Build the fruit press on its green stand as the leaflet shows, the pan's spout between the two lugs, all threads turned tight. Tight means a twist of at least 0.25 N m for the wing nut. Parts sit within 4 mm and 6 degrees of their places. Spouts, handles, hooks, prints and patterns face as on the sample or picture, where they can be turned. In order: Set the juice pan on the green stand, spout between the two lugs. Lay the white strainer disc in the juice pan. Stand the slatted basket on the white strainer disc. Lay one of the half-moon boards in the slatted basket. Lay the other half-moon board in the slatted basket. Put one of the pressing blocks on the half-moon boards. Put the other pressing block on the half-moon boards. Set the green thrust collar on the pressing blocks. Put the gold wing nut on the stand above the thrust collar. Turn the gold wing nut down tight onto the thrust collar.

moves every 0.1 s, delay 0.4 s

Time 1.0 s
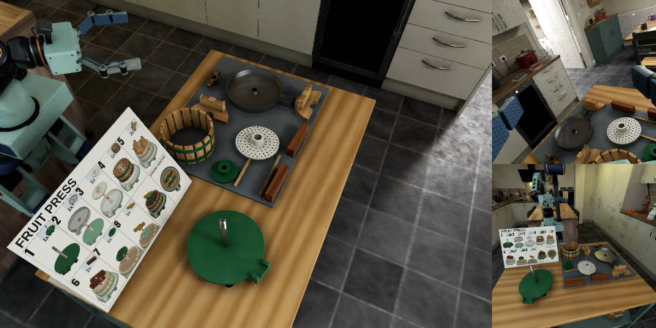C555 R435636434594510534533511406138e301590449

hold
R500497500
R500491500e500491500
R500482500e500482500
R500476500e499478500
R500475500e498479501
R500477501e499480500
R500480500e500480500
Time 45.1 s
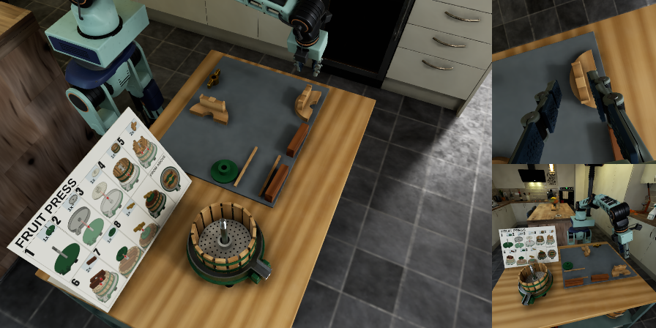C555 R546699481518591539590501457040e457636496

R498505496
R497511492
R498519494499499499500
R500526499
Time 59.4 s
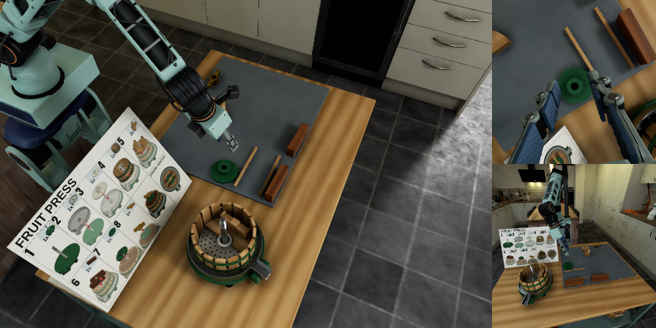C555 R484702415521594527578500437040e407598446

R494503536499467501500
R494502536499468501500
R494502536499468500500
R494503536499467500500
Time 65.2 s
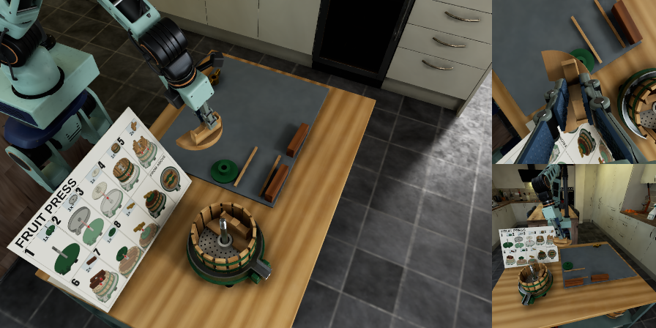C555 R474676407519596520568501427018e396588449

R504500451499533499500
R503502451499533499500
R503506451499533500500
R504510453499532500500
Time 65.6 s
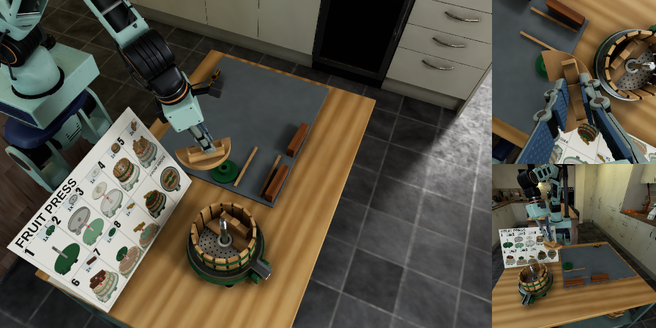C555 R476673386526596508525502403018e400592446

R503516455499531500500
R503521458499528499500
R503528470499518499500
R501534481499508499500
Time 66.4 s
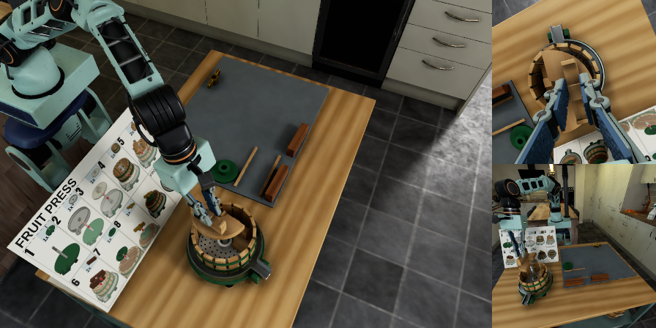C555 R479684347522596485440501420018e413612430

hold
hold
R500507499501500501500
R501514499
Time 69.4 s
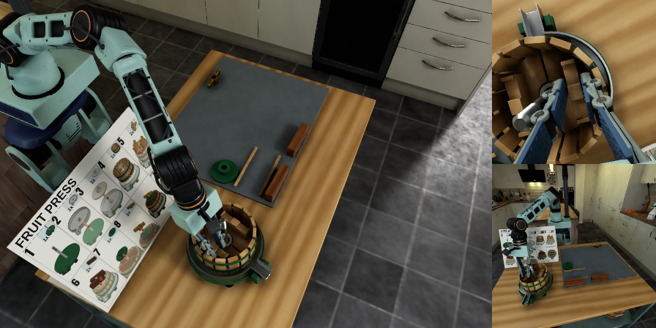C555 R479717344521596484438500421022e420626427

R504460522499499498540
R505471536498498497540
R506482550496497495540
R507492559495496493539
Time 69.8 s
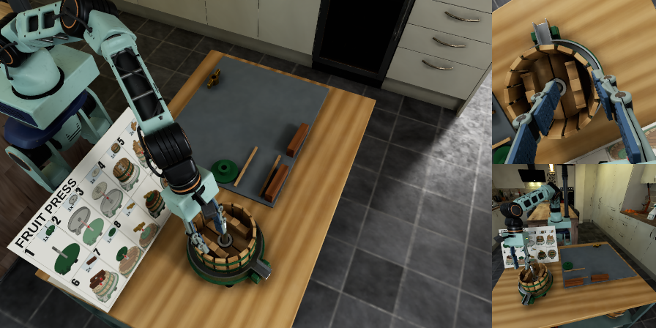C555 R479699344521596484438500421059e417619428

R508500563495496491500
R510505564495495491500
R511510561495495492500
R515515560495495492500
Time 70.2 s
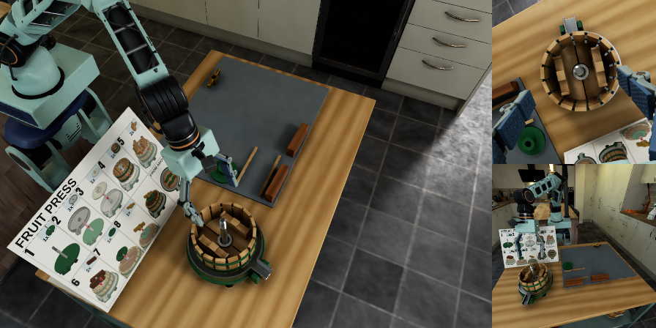C555 R481688362528594480441501419118e413605443

R520522555495495491500
R524528548495496491500
R523530531496497493500
R521526515498497496500
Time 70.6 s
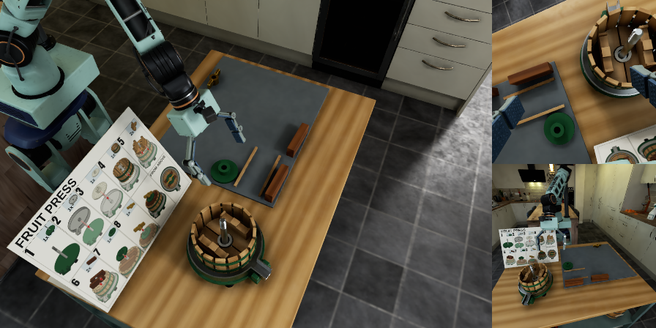C555 R486690390543587475447501415136e403592463

R520526508499497496500
R521528506498498496500
R526533500499499497500e516519455
R529536495500499498500
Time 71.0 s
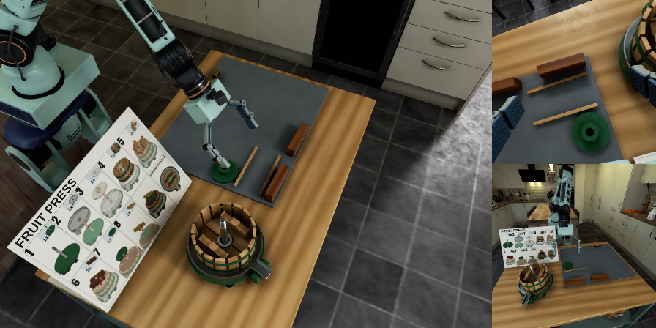C555 R494700407553580471452501413136e401590467

R524530492500499499500
R516519494
R509508497
hold
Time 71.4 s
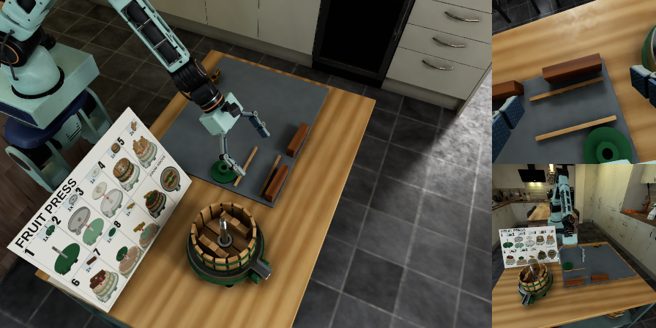C555 R505715409557577471454501411136e408597453

hold
hold
hold
R501501499
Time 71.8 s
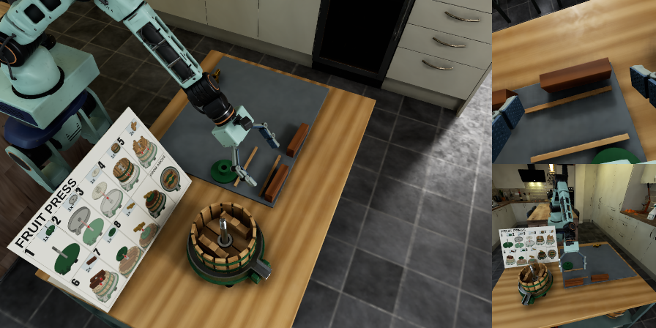C555 R511723407558576471454501411136e414605446

R506507497
R512514494
R516520491
R517520492
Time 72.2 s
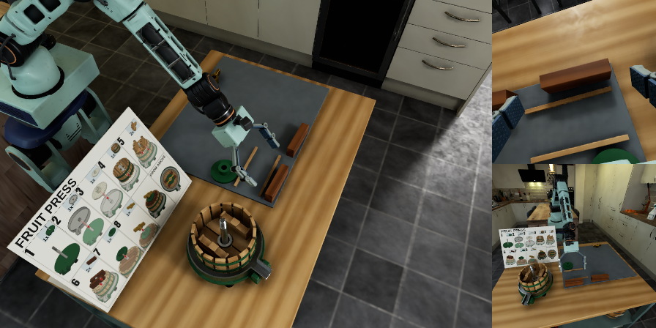C555 R511722406558576471454501411136e414605446

R514517493
R510512496
R505506497
hold
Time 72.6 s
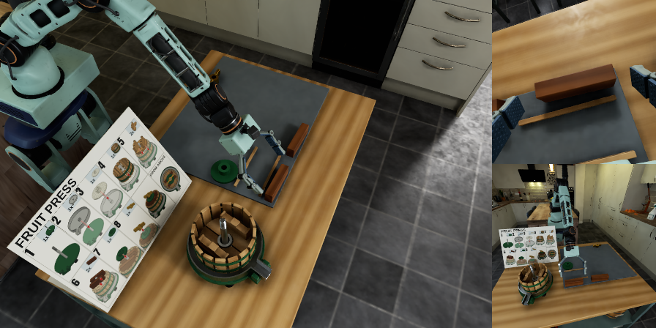C555 R517729403558576471454501411136e418611446

hold
R500499500500500500460
R500500500500500500460
R501500500500500500460
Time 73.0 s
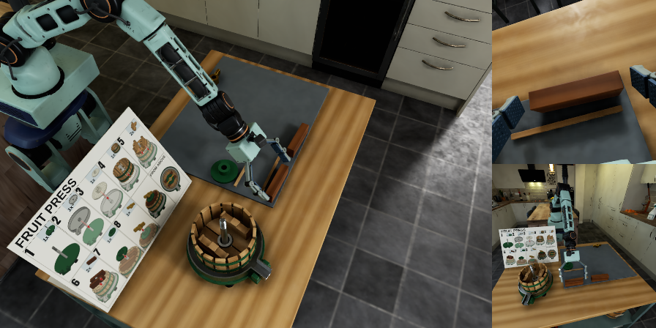C555 R520734402558576471454501411136e422618446

R500500500500500500460
R500500501500500500460
R500500500500500500490
R500500500500500500490
R500500500500500500490
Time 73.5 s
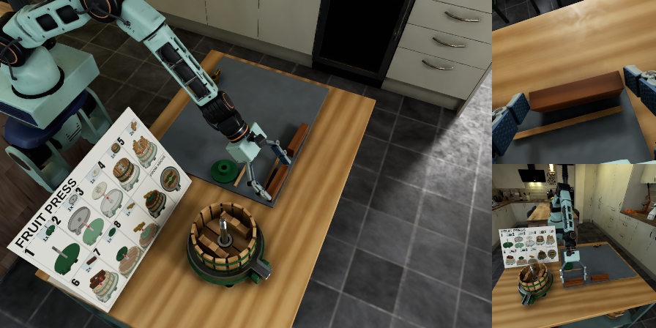C555 R520734402558576471454501411118e423618447

hold
hold
hold
hold
R499492499
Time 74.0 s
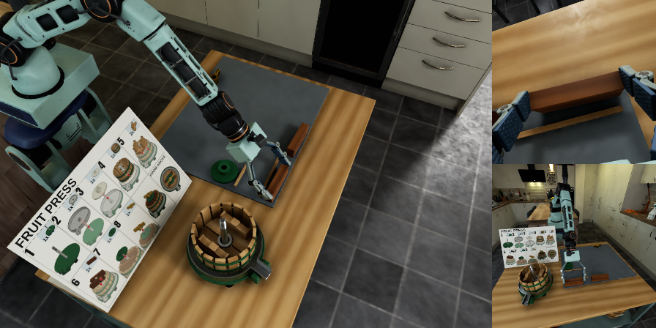C555 R520734402558576471454501411115e423618447

R498482497
R493469493500501500500
R488461488500503500500
R481453479500504500500
R476450473500505500500
R472452468500505500500
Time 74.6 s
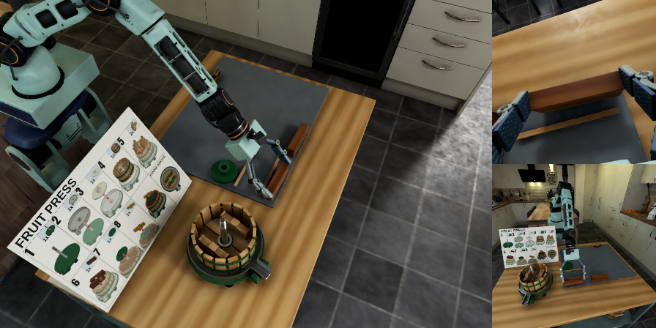C555 R520729401558576472454501411115e422616449

R469454466500505501500
R466458463500505501500
R464462460499505500500
R461469457499505500500
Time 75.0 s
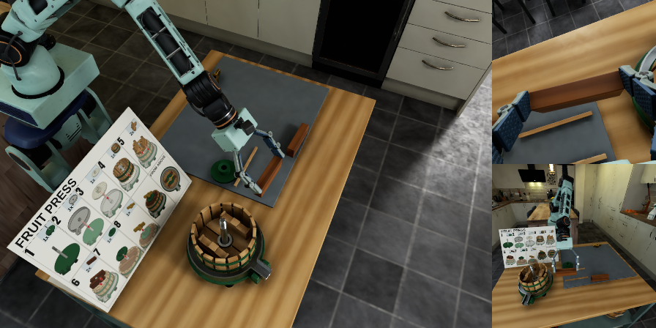C555 R511708392557576468449502414115e416606458

R461477457500505500500
R463490459500505501500
R468504464500504501500
R480521477500502500500
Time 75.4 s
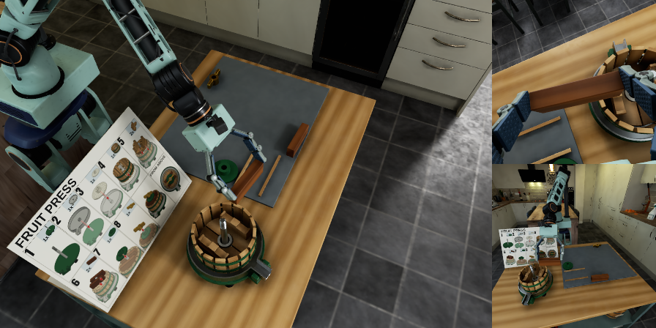C555 R498692377554576464444501417115e407596458

R489531488
R496531496
R499525499
R500514500
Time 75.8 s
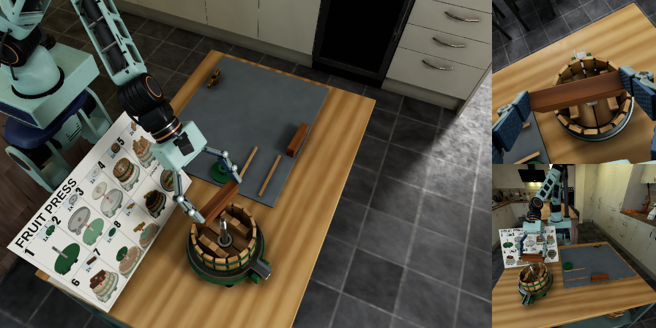C555 R483688360551576461439501421115e402592450

hold
hold
hold
R500509501500500501500
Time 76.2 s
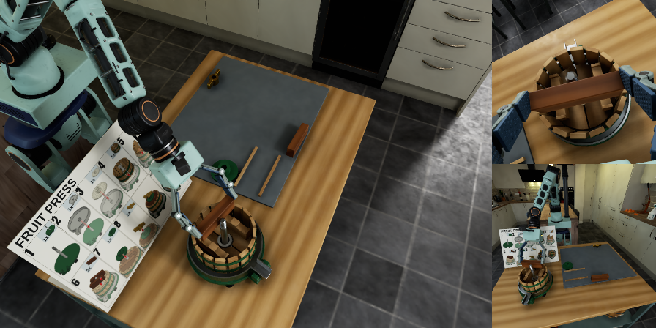C555 R480701357551576461438501421115e401594441

R500519502500499501500
R500523501
R499520499
R499515500
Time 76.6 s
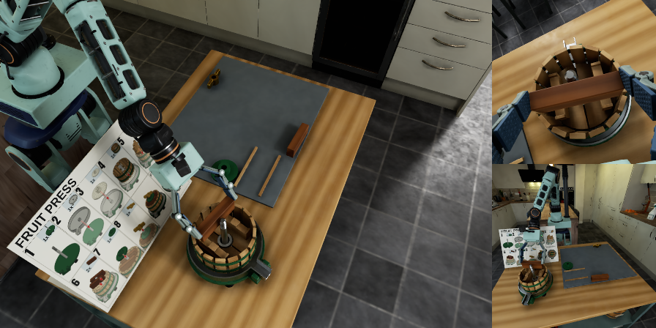C555 R480701357552576461438501421115e401594440

R500511501
R500506501
hold
hold
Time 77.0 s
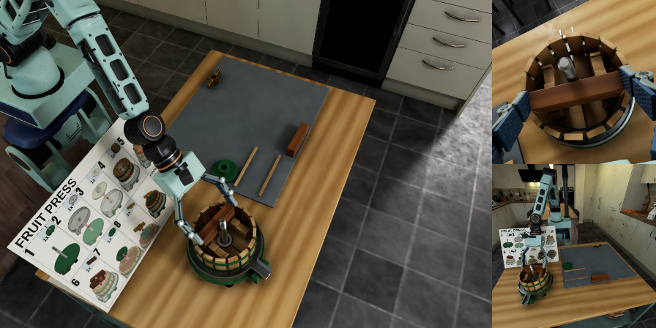C555 R480710357551577461439501421115e401597433

R500502500500500501513
hold
R500501500
hold
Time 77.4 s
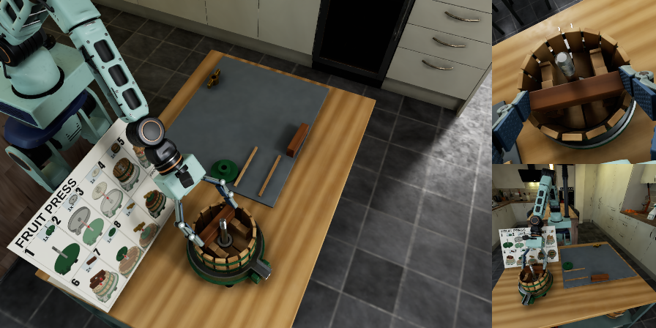C555 R480712357551576461439501421115e402598431

hold
hold
R497493502
R493485505500500500508
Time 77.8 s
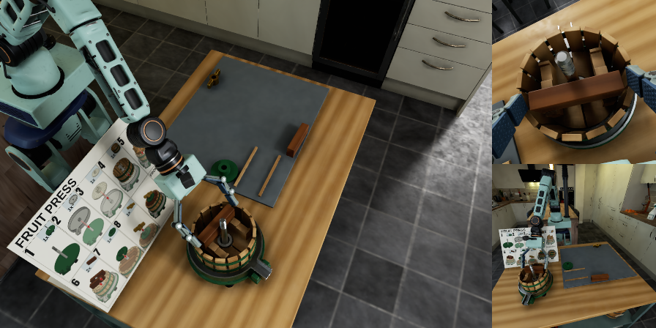C555 R480713357551577461439500421128e402598431

R490477509
R490475513
R498480524
R506489533500499499500
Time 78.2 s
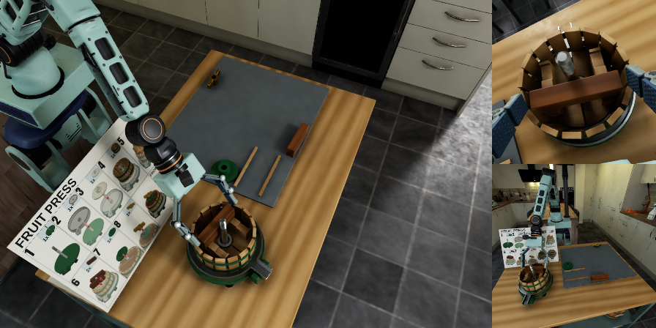C555 R479712357551577461439500421128e401597432

R512496535
R514501532500499499500
R516505532500498500500e490497489
R518507538499497499500e487498479
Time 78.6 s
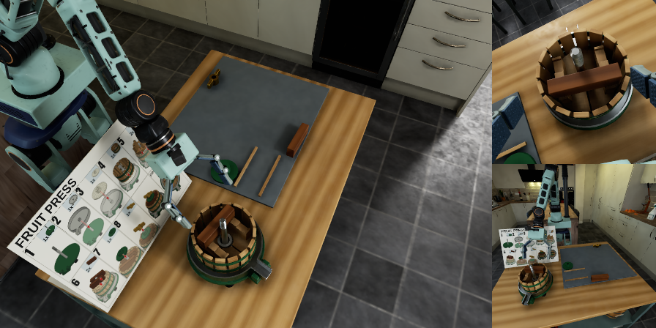C555 R476702364551577461439500421136e397590440

R523506546499497498500e496502487
R532507555499496497500e507505499
R533510557499496498500
R531511554499497498500
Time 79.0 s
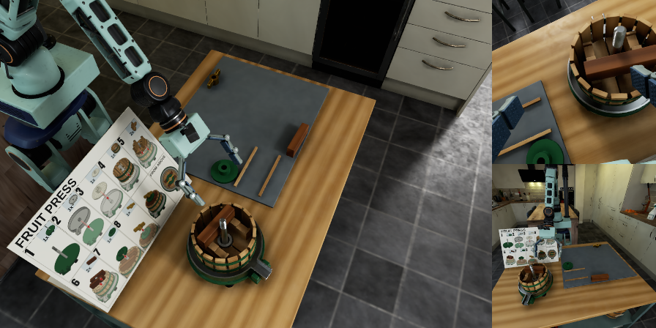C555 R483702381553576462441501419136e394587442

R531511553499497498500
R533513555499496498500
R532514552499496498500
R533515552499496498500
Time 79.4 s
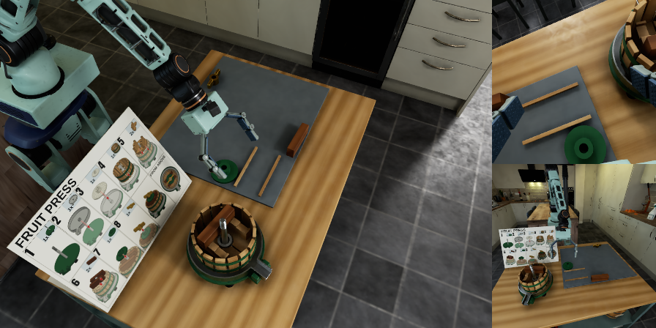C555 R494705401556574463445501417136e396589440

R534515551499497497500
R534517547499497497500
R534518539499497498500
R529518527
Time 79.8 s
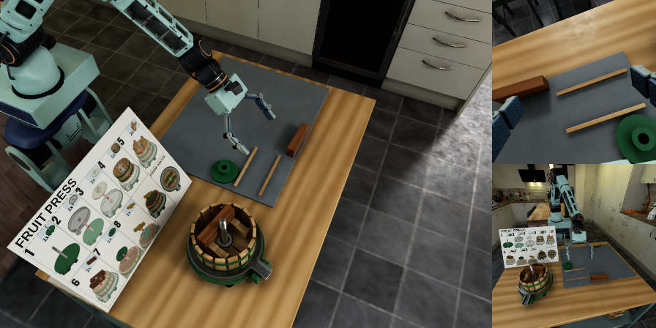C555 R509711426560571465449501414136e406596446

R522516514500498499500
R513510504
R506504500
hold
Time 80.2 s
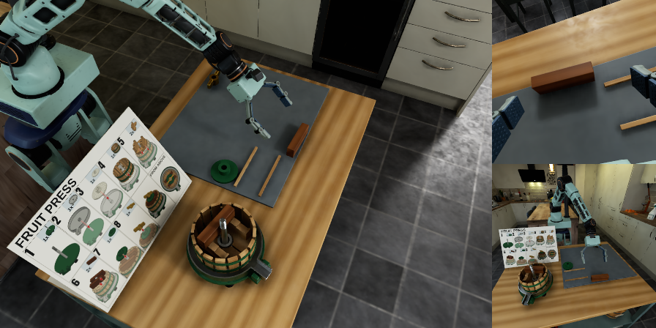C555 R524719445563569466452501412136e417607454

hold
hold
R505507495
R512514491
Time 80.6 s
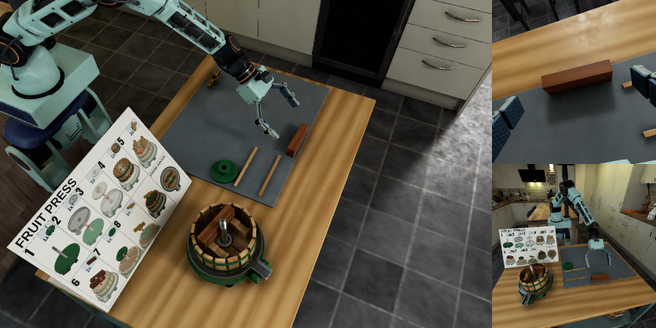C555 R529723448564569467453501412136e422614456

R517520489
R518520490
R515517492
R511512494
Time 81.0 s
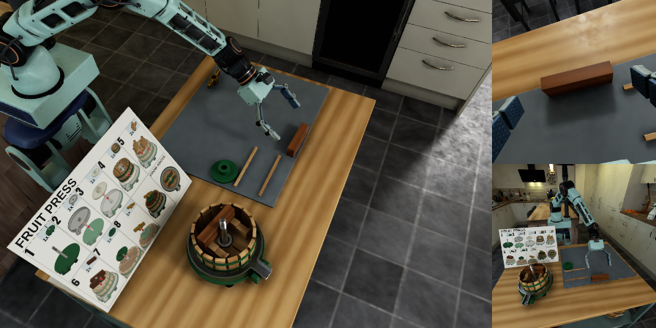C555 R530725446564569467453501412136e422615455

R505505497
hold
R500500499
R500500499500501500460
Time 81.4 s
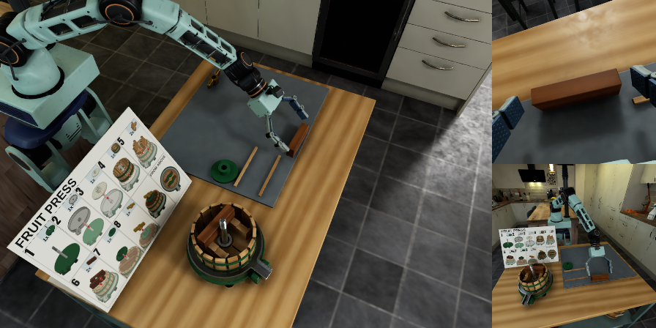C555 R537733442564569467453501412136e427625454

R500500500500501500460
R500500501500500500460
R500500500500500500460
R500500500500500500460
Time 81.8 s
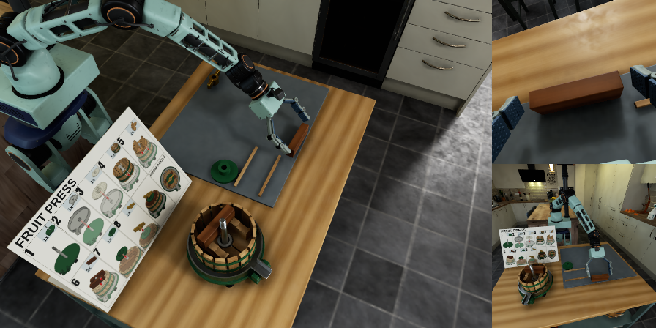C555 R538733442564569467453501412136e428627454

R500501500500500500490
R500501500500500500490
R500501500500500500490
hold
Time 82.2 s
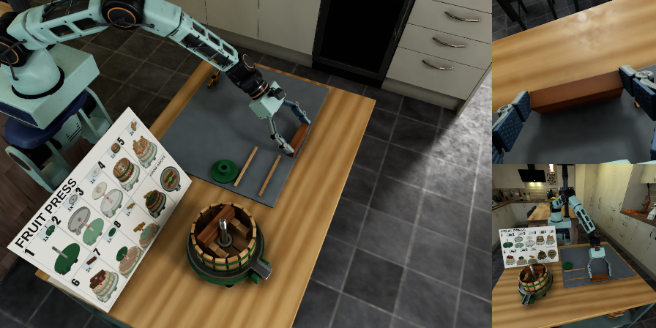C555 R538733442564569466453501412115e428628454

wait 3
R501494497
R502486492
R504478481
R505475470500501500500
R505475458501502500500
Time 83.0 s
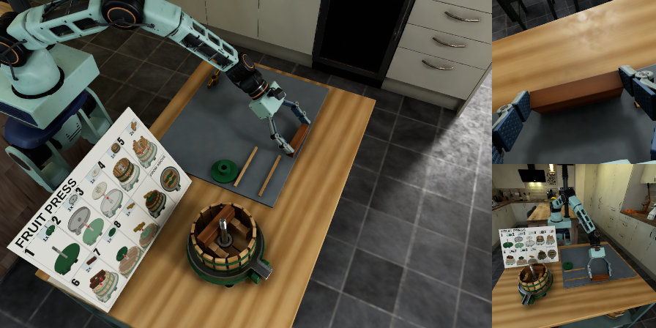C555 R538733442564569466453501412115e428628454

R504475448501502500500
R499477442500502500500
R495479441500503499500
R490480443499503499500
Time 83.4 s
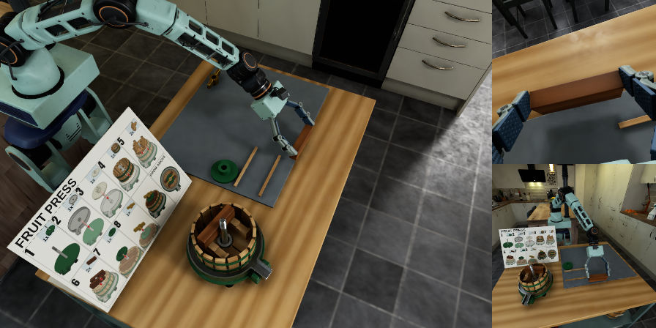C555 R540724432564569466452501412115e426624449

R485480443499503500500
R480483445500503500500
R476484446500503500500
R471484448500503500500
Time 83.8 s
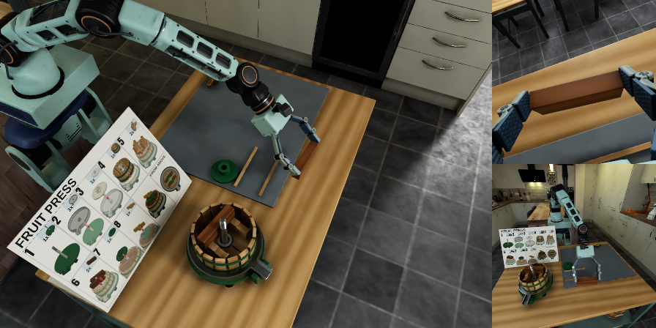C555 R539715407563569464448502414115e421621437

R467484451500503500500
R462486455500503501500
R458487457500503501500
R454488460500503500500
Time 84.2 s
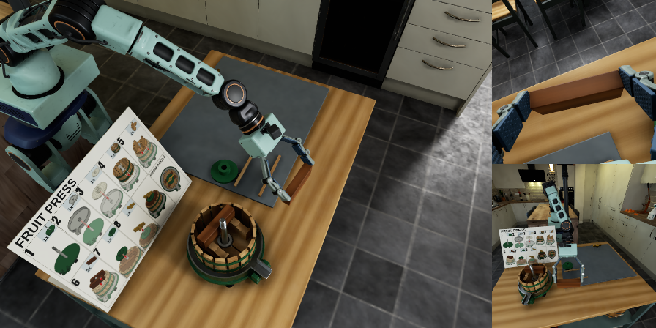C555 R531708386561569461445501416115e413616425

R452491464500503500500
R453494471500503501500
R456498477500503501500
R467504484
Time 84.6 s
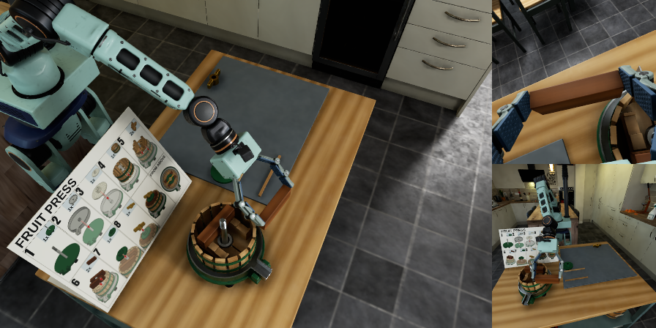C555 R512701363559569458441501419115e401608417

R479508491e493497498
R491507498
hold
R500500501501500500500
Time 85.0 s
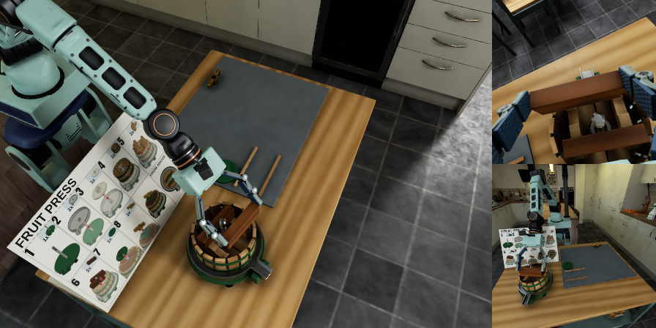C555 R492699351558569456438501421115e391599416

hold
hold
R500510501499500501500
R500519501
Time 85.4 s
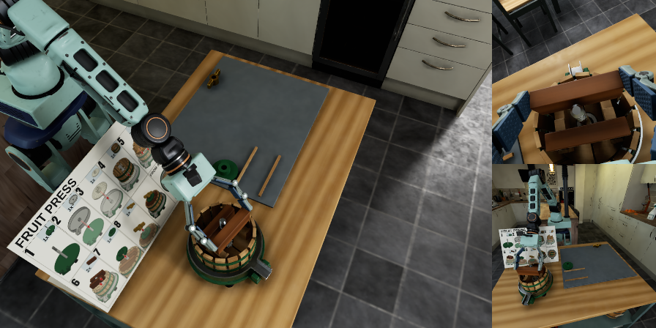C555 R489701349557569456438501421115e389598415

R501521500
R500519500
R500515501500499500500
R500511500
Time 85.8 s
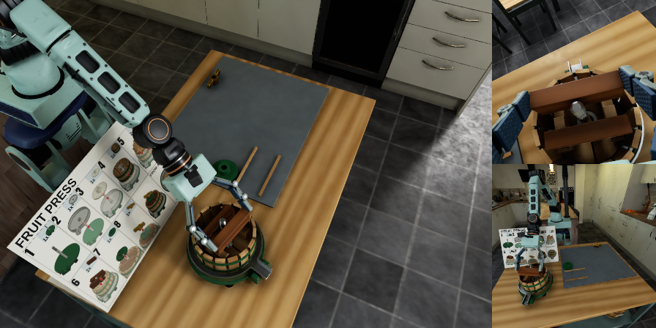C555 R489704350557569456438500421115e389599414

R500506500
hold
hold
R500502500500500501513
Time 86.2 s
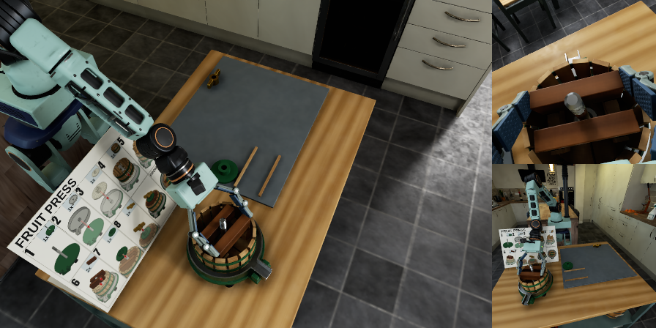C555 R489711350557569456439500421115e388605407

hold
hold
R500501501
hold
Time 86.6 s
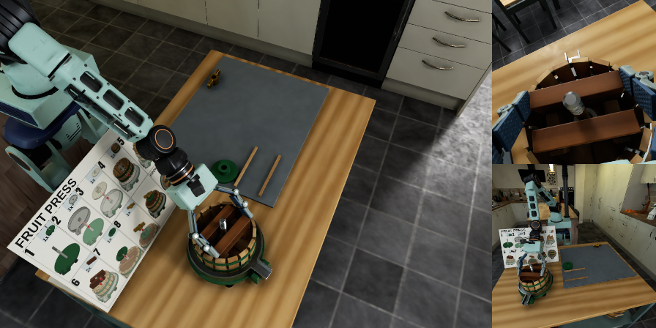C555 R489712350557569456439501421115e387606405

hold
R496493503
R492485507
R487476512
